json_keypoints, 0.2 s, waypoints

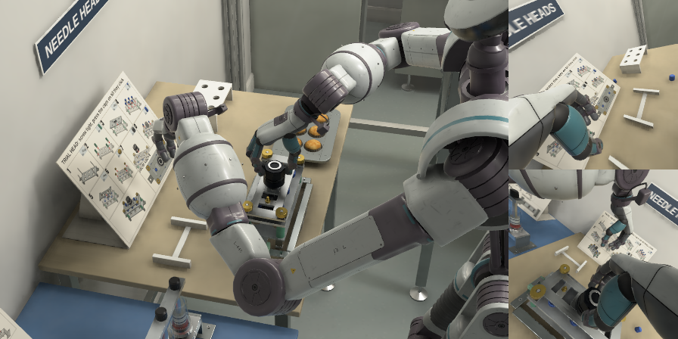R 502 -104 174, 2 1 -100, 98 22 2, 47, tips 23 23 153, 34 90 155, 9 91 154. L 749 -43 193, 0 0 -100, -82 58 0, 38, tips 21 -29 153, 34 -87 154, 9 -87 154. Base. Camera 92 1259 1349, 25 -73 -64, -95 -30 -3
{"right": {"points": [499.2, -104.5, 294.3, 468.7, -110.8, 173.6, 534.4, -96.2, 175.1], "thumb": [23.0, 22.9, 153.4], "index": [34.1, 90.0, 154.7], "middle": [9.2, 91.2, 154.3]}, "left": {"points": [748.7, -43.3, 312.6, 724.8, -26.1, 192.7, 772.5, -59.6, 192.5], "thumb": [21.3, -28.7, 153.1], "index": [33.9, -87.4, 154.3], "middle": [9.3, -87.2, 154.1]}, "base": [0.0, 0.0, 0.000]}

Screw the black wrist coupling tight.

{"right": {"points": [498.9, -105.3, 297.8, 475.7, -130.1, 177.4, 526.1, -81.1, 178.2], "thumb": [22.0, 21.9, 153.4], "index": [34.1, 91.0, 154.7], "middle": [9.1, 93.7, 154.5]}, "left": {"points": [747.9, -42.9, 312.7, 723.9, -25.4, 192.8, 772.0, -59.3, 192.6], "thumb": [21.2, -28.8, 153.1], "index": [33.2, -87.8, 154.3], "middle": [9.4, -87.1, 154.1]}, "base": [-0.6, 0.5, 0.000]}
